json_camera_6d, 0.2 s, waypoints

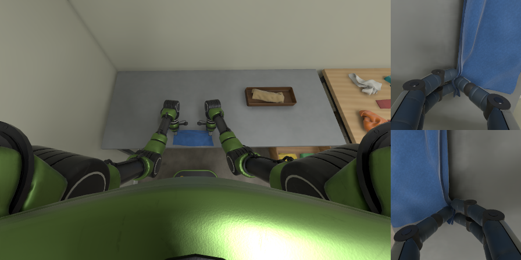R 96 -3 994, 0 27 96, -1 -96 27, 0, tips 0 -13 145, 12 3 147, -12 3 146. L -131 -1 991, 0 27 96, 1 96 -27, 0, tips 0 6 145, 12 -7 147, -12 -8 146. Base. Head 0 69. Camera 1759, 0 -36 -93
{"right": {"position": [0.096, -0.003, 0.994], "rotation": [-1.000, 0.011, -0.008, -0.013, -0.962, 0.274], "gripper": 0.000, "thumb": [0.000, -0.013, 0.145], "index": [0.012, 0.003, 0.147], "middle": [-0.012, 0.003, 0.146]}, "left": {"position": [-0.131, -0.001, 0.991], "rotation": [1.000, -0.010, 0.008, 0.012, 0.962, -0.272], "gripper": 0.000, "thumb": [0.000, 0.006, 0.145], "index": [0.012, -0.007, 0.147], "middle": [-0.012, -0.008, 0.146]}, "base": [0.000, 0.000, 0.000], "head": [0.000, 1.200]}

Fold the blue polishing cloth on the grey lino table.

{"right": {"position": [0.096, -0.026, 1.004], "rotation": [-1.000, 0.011, -0.009, -0.013, -0.948, 0.317], "gripper": 0.000, "thumb": [0.000, -0.004, 0.142], "index": [0.012, -0.004, 0.144], "middle": [-0.012, -0.003, 0.144]}, "left": {"position": [-0.132, -0.023, 1.002], "rotation": [1.000, -0.010, 0.008, 0.012, 0.949, -0.315], "gripper": 0.000, "thumb": [0.000, -0.003, 0.142], "index": [0.012, 0.000, 0.144], "middle": [-0.012, -0.002, 0.145]}, "base": [0.000, 0.000, 0.000], "head": [0.002, 1.200]}
